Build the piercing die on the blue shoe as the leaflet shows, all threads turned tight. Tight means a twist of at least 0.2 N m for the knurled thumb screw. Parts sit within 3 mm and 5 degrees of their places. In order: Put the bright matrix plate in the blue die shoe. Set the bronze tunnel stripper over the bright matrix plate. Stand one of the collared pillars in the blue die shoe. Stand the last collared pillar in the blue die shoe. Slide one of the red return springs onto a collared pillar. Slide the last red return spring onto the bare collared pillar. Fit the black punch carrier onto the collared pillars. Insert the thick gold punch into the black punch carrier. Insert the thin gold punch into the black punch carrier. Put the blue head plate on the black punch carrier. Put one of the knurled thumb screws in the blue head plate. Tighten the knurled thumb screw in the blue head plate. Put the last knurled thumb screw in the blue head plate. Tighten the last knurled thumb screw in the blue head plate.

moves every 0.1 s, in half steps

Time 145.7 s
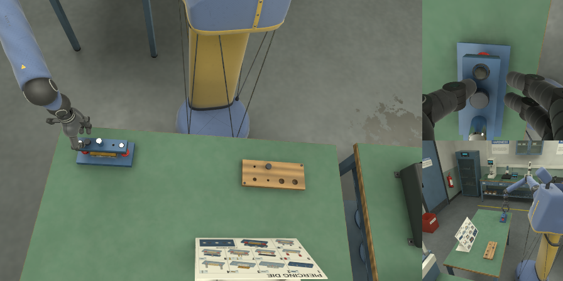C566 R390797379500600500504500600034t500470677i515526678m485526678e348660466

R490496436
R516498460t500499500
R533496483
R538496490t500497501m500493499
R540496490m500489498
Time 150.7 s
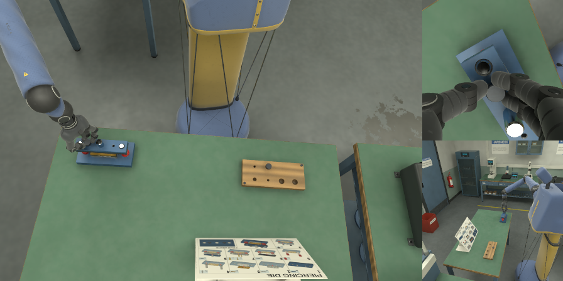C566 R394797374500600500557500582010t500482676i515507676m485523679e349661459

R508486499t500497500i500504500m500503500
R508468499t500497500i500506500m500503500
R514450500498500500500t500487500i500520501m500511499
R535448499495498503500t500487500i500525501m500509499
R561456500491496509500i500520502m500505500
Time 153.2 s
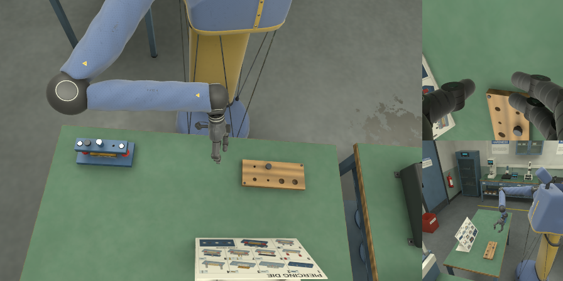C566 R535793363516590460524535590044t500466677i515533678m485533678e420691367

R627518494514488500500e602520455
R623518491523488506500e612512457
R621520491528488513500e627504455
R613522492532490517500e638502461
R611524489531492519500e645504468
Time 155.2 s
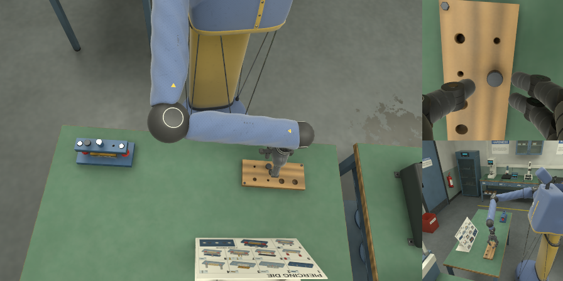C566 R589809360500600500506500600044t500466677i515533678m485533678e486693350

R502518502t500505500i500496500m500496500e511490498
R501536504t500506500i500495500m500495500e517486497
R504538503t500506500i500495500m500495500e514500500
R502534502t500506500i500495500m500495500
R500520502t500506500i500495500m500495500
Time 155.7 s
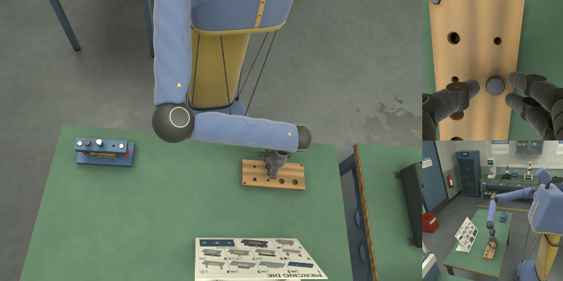C566 R589817360500600500506500600032t500473677i515528678m485527678e489692350

Rt500506500i500495500m500495500
Rt500506500i500495500m500495500
Rt500506500i500495500m500495500
Rt500506500i500495500m500495500
Rt500501500i500495500m500499500
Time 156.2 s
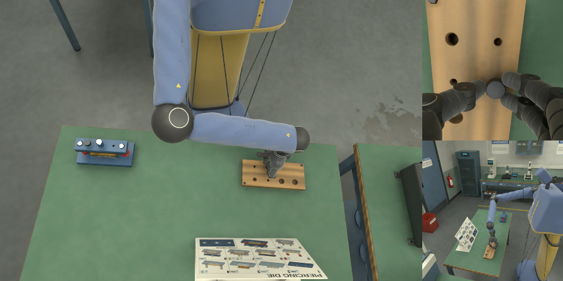C566 R589818360500600500506500600018t500481677i515521678m485521678e489693350

Rt500502499i500499500
R502494502t500507497i500496498m500495498
R502474502t500513495i500493497m500491497e507472493
R500452502e504450488
R487448504498498500500i500492498m500490497e483460491
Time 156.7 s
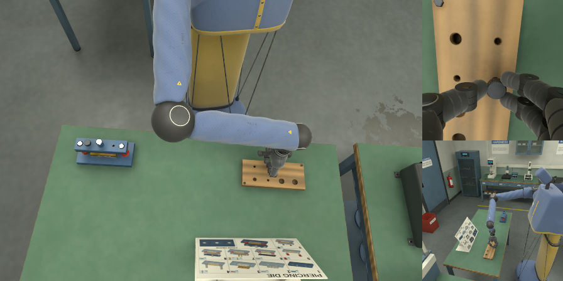C566 R589813359500600500506500600015t500483676i515519678m485521678e489687348

R468454507494496497500e456472495
R434458508487494492500t500512495i500491497m500489496e411472498
R405460511478492486500t500513494i500490496m500488496
R392466515470490483500t500514494
R388470515466490484500
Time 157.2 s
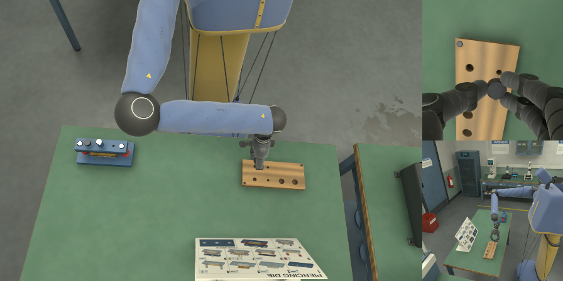C566 R569802361510598483500517599014t500483676i515519678m485521678e463679349

R386474516465490488500e355492534
R384474516467490493500e358490542
R382474514475490502500
R380476513484492510500
R380480513492492513500e387474551
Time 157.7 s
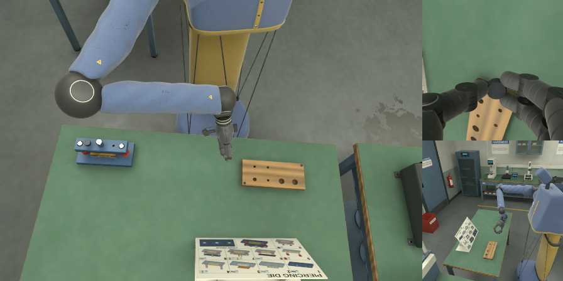C566 R536795364516590460492542590014t500483676i515519678m485521678e427676360

R381480511496492515500
R379478511497492518500
R379480511497492518500e396470569
R379482511501492518500e397466575
R379482511505492519500e398466583
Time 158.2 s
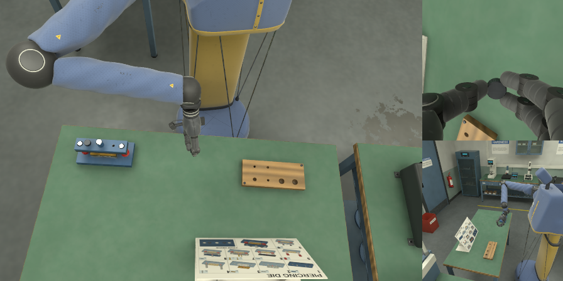C566 R501790367506591458478542588014t500483676i515519678m485521678e398667378

R381482509509492520500e398474591
R379484509511492518500e401474604
R379484509512492516500e404474610
R379486511510492516500e406486619
R381486508512492512500e416488622
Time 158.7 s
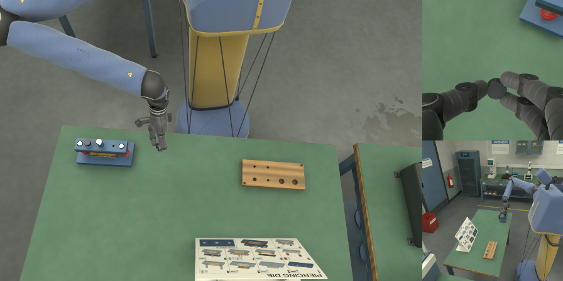C566 R467786369495594467465530589014t500483676i515519678m485521678e372661406

R381490508519492509500e425486626
R383492508528490504500
R378492505535490499500
R386502506533490493500
R398504504528490490500
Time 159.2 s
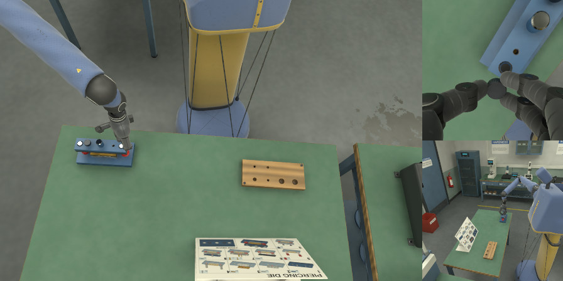C566 R433786371497600492456506589014t500483676i515519678m485521678e355659437

R426514506517494495500
R459520504506496499500
R486516502502498500500
R498504502t500512495
Rt500509497i500493498m500490497
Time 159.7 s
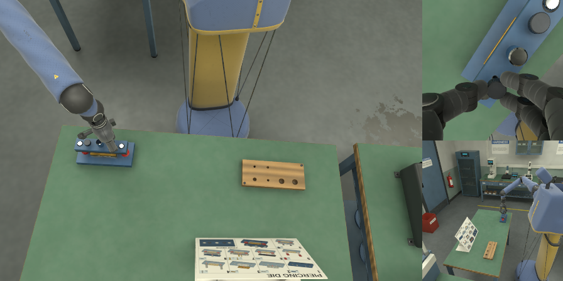C566 R422790372501600500452500588014t500483676i515519678m485521678e353660443

hold
hold
hold
R504500503
R506502503502500500500
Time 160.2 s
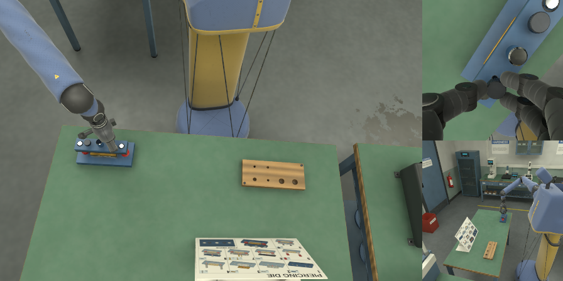C566 R422790372500600500453500588014t500483677i515519678m485520678e353660443

R506502501
R504502501502500502500
R504504503
R502506502
R502508502
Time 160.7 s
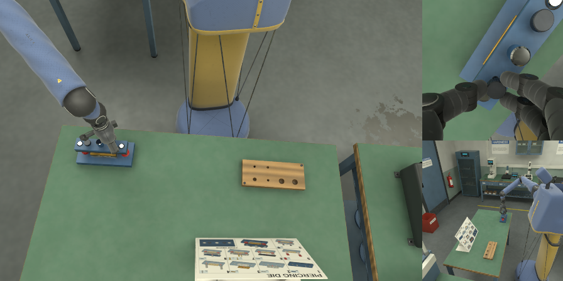C566 R422793372499600502453498588014t500483677i515519678m485520678e354661440

R502510502
R502512502
R502512502
hold
Rt500510496i500492497
Rt500512495i500490496m500489496
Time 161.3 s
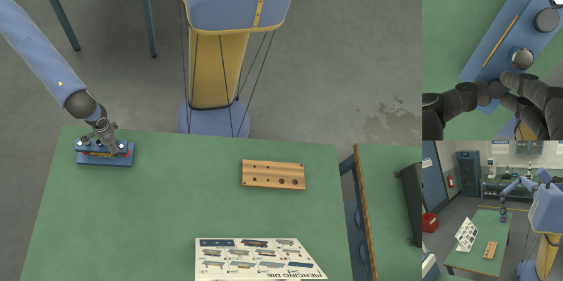C566 R422795372499600502453498588014t500483676i515519678m485520678e355661439

Rt500513495i500489496m500488496
R504500503500506498500
R502500502500540500500e498498502
R502500502500578500500
R500500502500594500500
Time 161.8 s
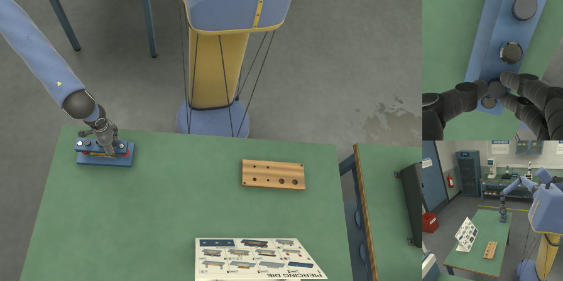C566 R421795372501600502490498599014t500483676i515519677m485520678e354661440

R499500504500598500500
R499500504500596500500e497498508
R501500504500596502500
R501500506500598502500
R501500506500590500500
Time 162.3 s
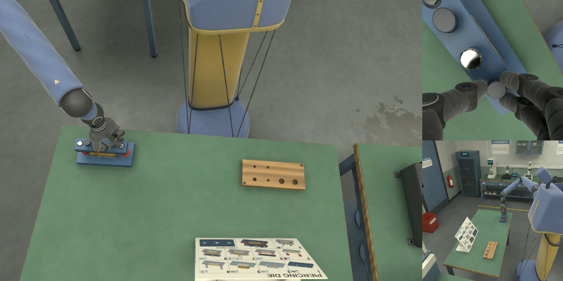C566 R420795372502600501572498569014t500483676i515519677m485520678e354661442

R501500504500558500500
R504500503
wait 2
Rt500507497i500495498m500494498
Rt500499500i500499500m500499500
Rt500499500i500502500m500501500
Rt500498500i500503500m500503500
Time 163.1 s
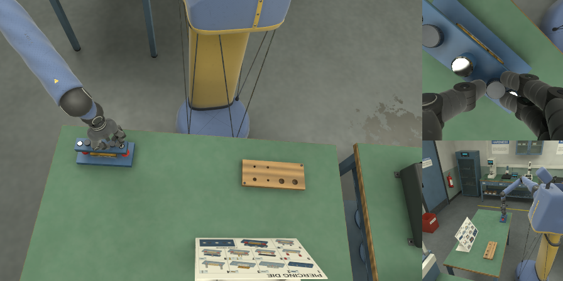C566 R420796373502600501582498557017t500481677i515520678m485521678e353661443

Rt500497500i500504500m500504500
Rt500491500i500507500m500508500
Rt500491500i500508500m500505500
Rt500494500i500506500m500502500
Ri500501500
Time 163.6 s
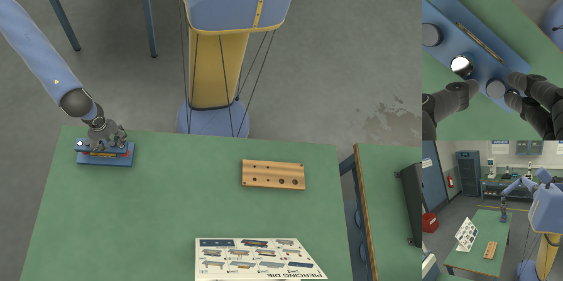C566 R421796372502600501582498557034t500472677i515529678m485527678e353661443

hold
R504498503500482500500
R506500503498450502500
R506500503497428504500
R504498501500420502500
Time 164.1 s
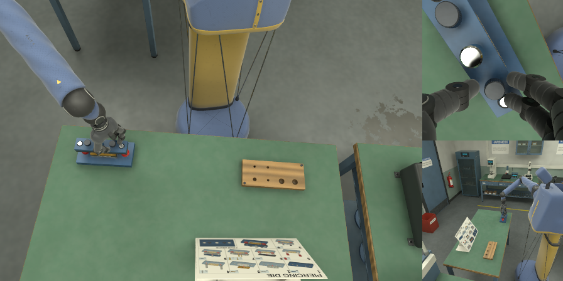C566 R421796373500600500553500585033t500472677i515527678m485527678e354662442

R514498504500420500500e502496490
R529498509498420500500e504492485
R534498517498438500500e506498489
R524498528500470500500
R504496527
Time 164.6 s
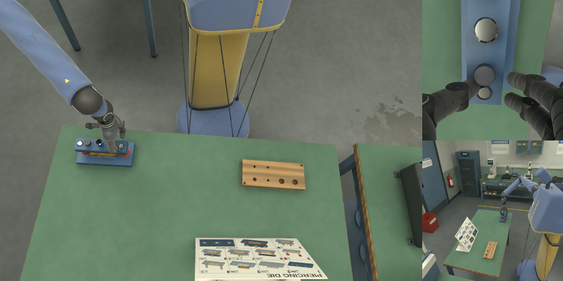C566 R427797377500600500504500600033t500471677i515527678m485526678e354661439

R485496518
R474498512
R468498511t500503499
R465500515t500507498
R467500515t500509498
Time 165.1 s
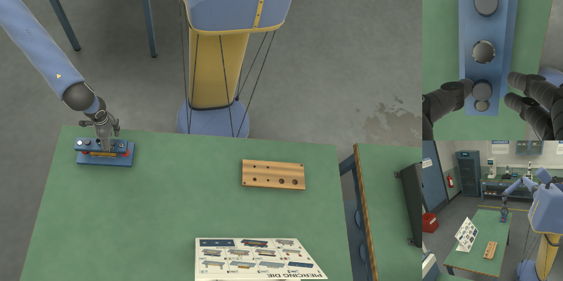C566 R420796378500600499504501600040t500464678i515527678m485526678e352662447

R479500493t500512498
R496500451t500513497
R514498437t500510498
R529496460t500501500
R533496481t500496501
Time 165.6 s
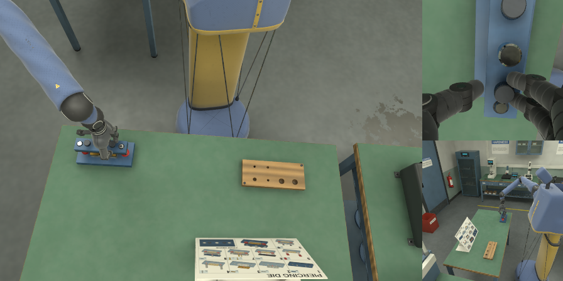C566 R421797369500600501504499600032t500477676i515529678m485533679e355661439

R534498489t500495501m500491498
R536498490i500495500m500493499
R538498490i500489500m500498500e511494469
R526498514i500485498
R503498557i500483497m500501500
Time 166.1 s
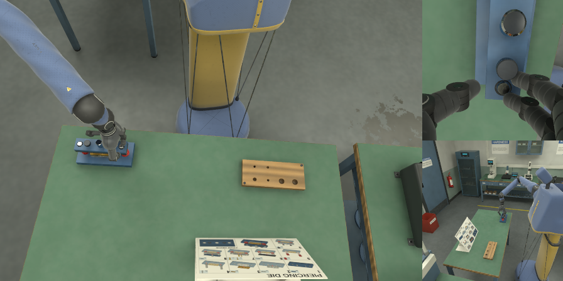C566 R428797370500600500504500600033t500473676i515530679m485525678e357660432

R484498572i500486497m500501500
R474496549i500496499
R473496520i500503500
R470498511i500505501
R468500513t500505499
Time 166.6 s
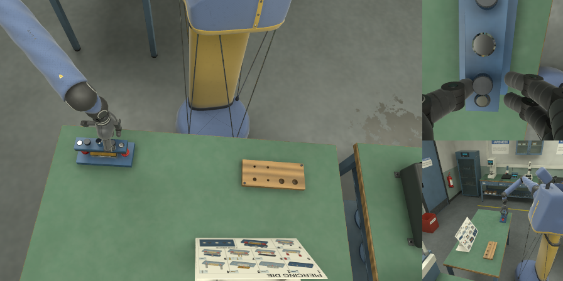C566 R422796378500600499504501600038t500465678i515525678m485526678e353662445

R467502515t500509499
R477502492t500511498
R496500451t500512498i500501500
R514498435t500509498
R529496458t500501500
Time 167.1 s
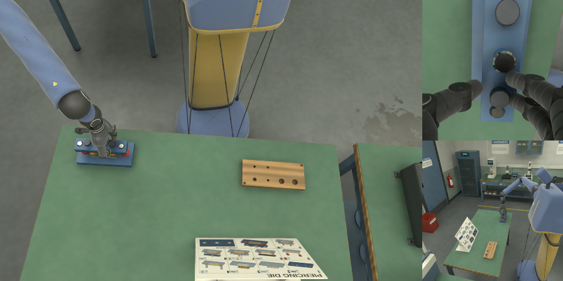C566 R419797370500600500504500600031t500476676i515526678m485533679e354662442

R536496479t500497500e512492461
R536496490t500496501m500491499
R538496490m500492499
R538498490i500490499m500497500
R526498512t500499500i500486498m500501500
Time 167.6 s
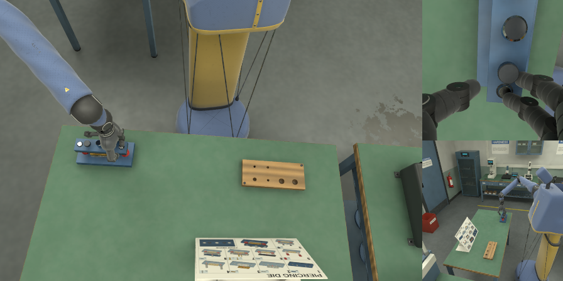C566 R428796367500600500504500600035t500473677i515536680m485525678e357660432

R505498558i500483497
R484498572i500486497
R474496549i500495499
R473496520i500503501
R470498509i500505501
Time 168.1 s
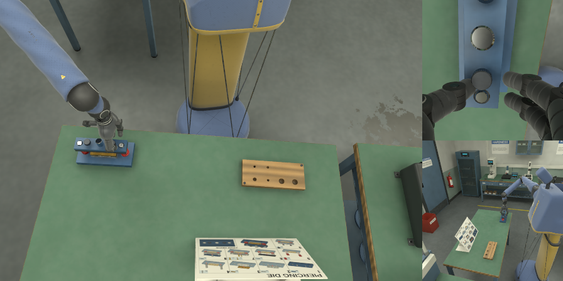C566 R423796378500600499504501600037t500466678i515523677m485527678e353662444

R468500511t500506499
R469500515t500509498
R479500493t500511498
R494500450t500513497
R512498435t500510498
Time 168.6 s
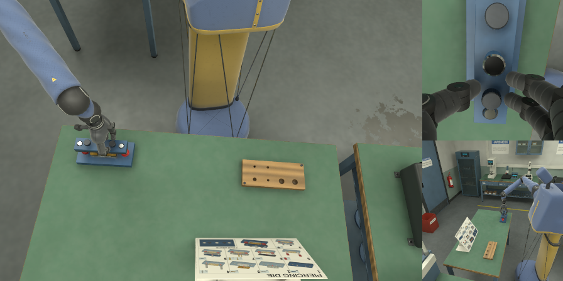C566 R417797372500600500504500600030t500475676i515526678m485528679e353662445

R529496458t500502500e517490444
R535496481t500497501m500495499e514492462
R538496488t500495501m500491498
R538496490m500492498
R538498490i500491499m500497499
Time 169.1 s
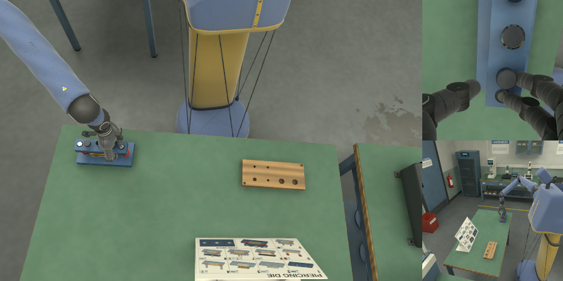C566 R426796368500600501504499600036t500473676i515538680m485525677e357660434

R526500514i500486498m500501500
R505500558i500483497
R484498572i500486497
R474496549i500495499
R473496520i500502501
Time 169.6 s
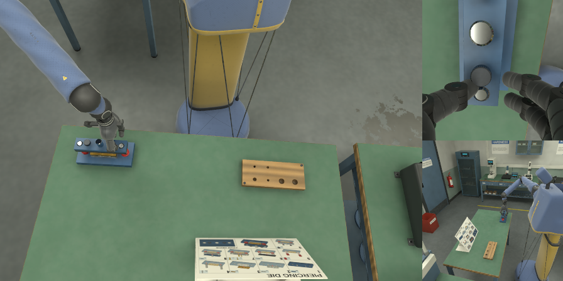C566 R425796377500600499504501600033t500468677i515522677m485526678e354662442

R470498511i500505501
R468500511t500506499
R469500515t500509498
R479500493t500511498
R496500451t500512497
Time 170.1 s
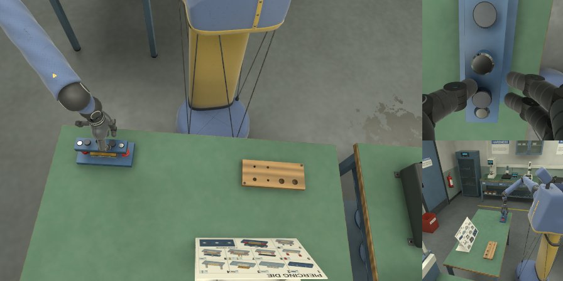C566 R417797376500600499504500600033t500471677i515526678m485526678e352662449

R514498435t500510498
R529498458t500502499e519492442
R536496479t500497501m500495500
R536494488t500495501m500491499
R538496490m500492499
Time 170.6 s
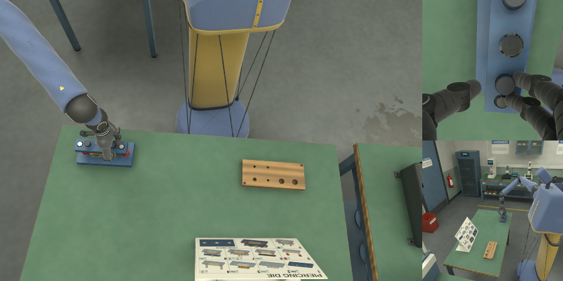C566 R424796368500600501504499600036t500473676i515537679m485527678e356660436

R538498490i500490499m500497500
R528498502i500486498m500500499
R512498526i500484497m500501500
R500498536i500485497
Ri500488497
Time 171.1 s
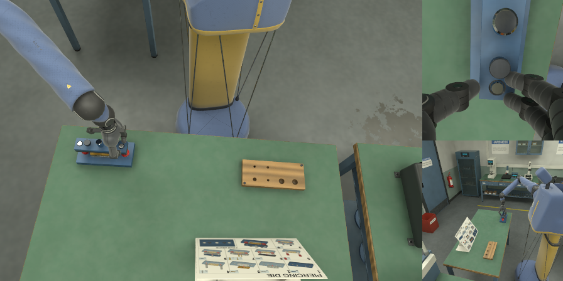C566 R428797372500600500504500600030t500472676i515523677m485526678e356661435

Ri500493498
R502496502i500496499
Ri500498499
R498496512i500499499
R491496533i500500499
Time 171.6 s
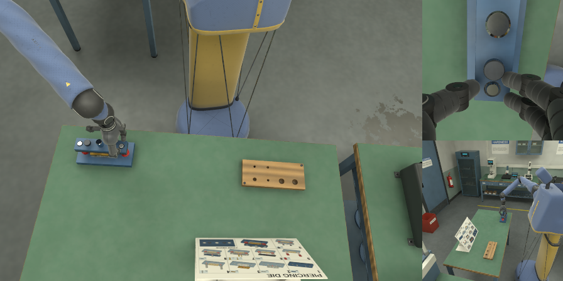C566 R427797374500600500504500600029t500472676i515521676m485526678e356661437

R484496540i500502500
R478496527i500505502
R473496514i500505502
R466498511t500504499
R465500515t500508499
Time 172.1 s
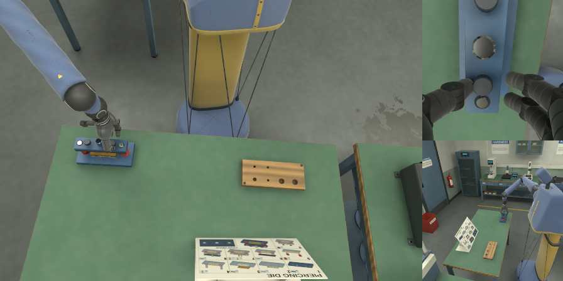C566 R421796378500600499504501600039t500465678i515526678m485526678e352662446

R469500517t500510498i500501500
R479500493t500512498
R496498449t500512498
R515496433t500508498
R529496458t500500499e517490444
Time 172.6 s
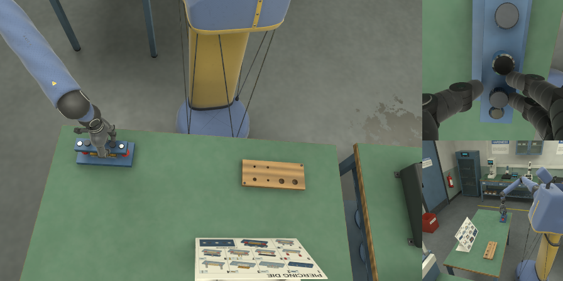C566 R418797370500600500504500600030t500477676i515526678m485533679e354662442

R535498481t500496501e514492462
R536496490t500495501m500492498
R537496494m500491498
R544496491m500491498
R534496514i500490498m500497499
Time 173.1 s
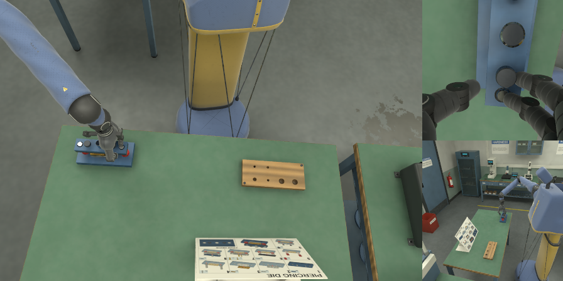C566 R427796368500600500504500600036t500472676i515537680m485525678e357660433

R509496556i500486497m500499500
R487498571i500487497m500502500
R474498547i500496499m500502501
R470496522i500501500
R466498511i500503501
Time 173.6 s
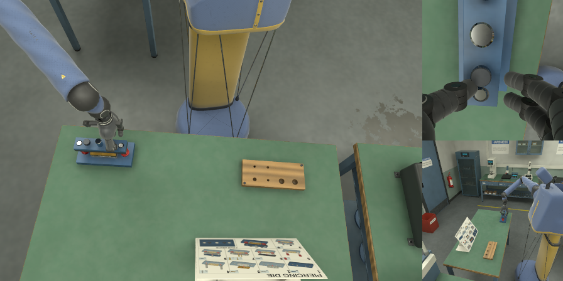C566 R424796378501600499503501600035t500468677i515524677m485526678e353662444

R460500510
R463502514t500507499
R477500492t500510498
R496496449t500511498
R516496436t500508498
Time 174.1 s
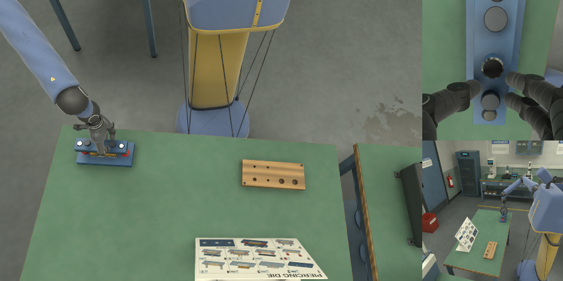C566 R417796372500600500504500600030t500475676i515526678m485528679e352662446

R531496458t500501500e517494446
R535496481t500497501e512492463
R536496490t500496501m500492498
R538496492m500491498
R544496491m500491497
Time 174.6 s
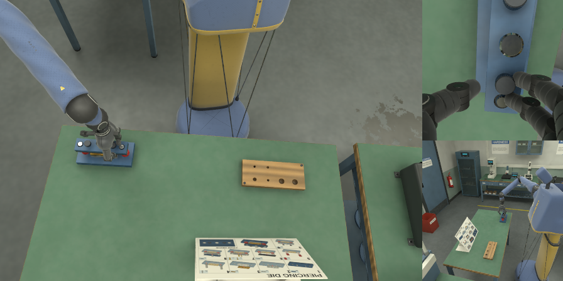C566 R424797368500600500504500600036t500472677i515537680m485526678e356660435

R536496502i500490498m500497499
R516496527i500486497m500501500
R488498537500488500500i500485497
R459498526500464498500i500488497
R458500512500446498500i500491498
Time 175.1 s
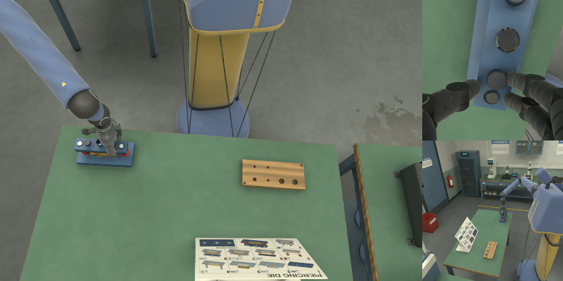C566 R423797372500600500486500599030t500472677i515524677m485526678e355661439

R479498505498440500500
R500498502498454500500i500501500
R506496501500478500500i500505501
Ri500506502
hold
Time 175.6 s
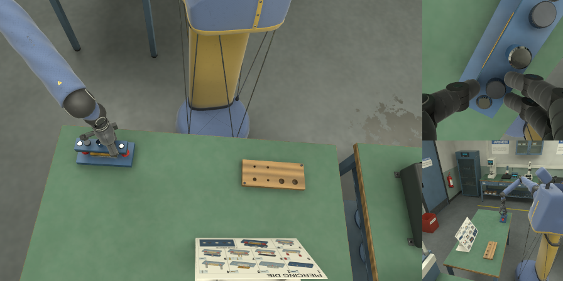C566 R422797372500600500460500592031t500472677i515525678m485526678e354661441

hold
Ri500501500
R501498504
hold
R502496502
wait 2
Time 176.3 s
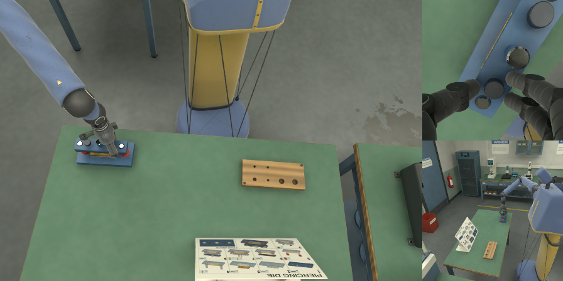C566 R421797373500600500460500592031t500472677i515526678m485526678e354662442

hold
Rt500505500i500495500m500496500
hold
Rt500505500i500495500
Rt500505500i500495500m500496500
Rt500505500i500495500m500496500
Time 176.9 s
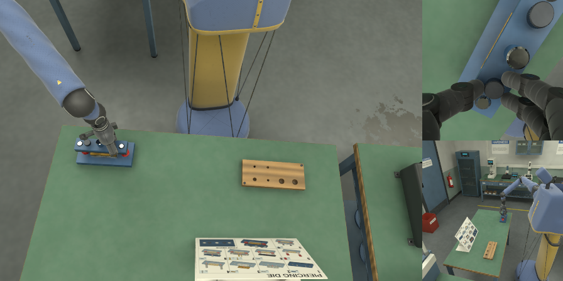C566 R421797373500600500460500592020t500478677i515520678m485521678e354662442

Rt500501500i500495500m500496500
Rt500499500i500495500m500496501
Rt500506498i500496498m500498499
Rt500517493i500489495m500491496
R502498502t500527488i500483492m500484493
R502496502500518500500t500528486i500480491m500481492
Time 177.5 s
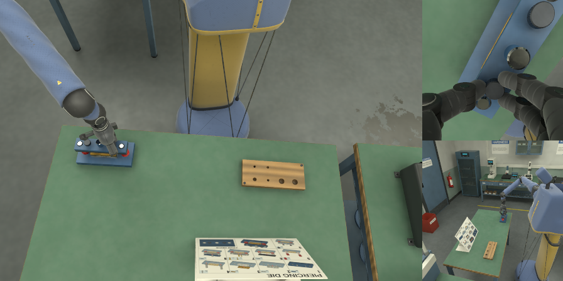C566 R421797372500600500462500592013t500481676i515516677m485518677e354662442

R499496504500552502500t500527487i500481492
R499496504500576502500m500481492e498498502
R497496504500582500500
R497496504500584500500
R499494504500584500500
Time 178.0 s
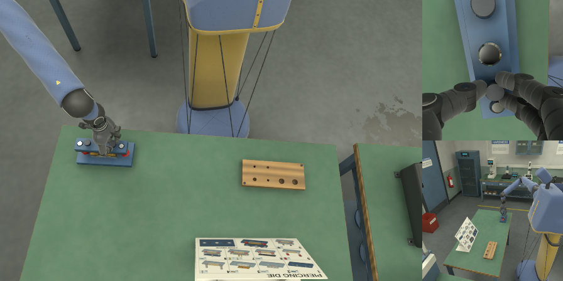C566 R420797373500600500531500595011t500482676i515512676m485520677e354662442

R501494504500566500500i500486494m500478491
R504494503500532502500
Ri500491496m500475490
hold
hold
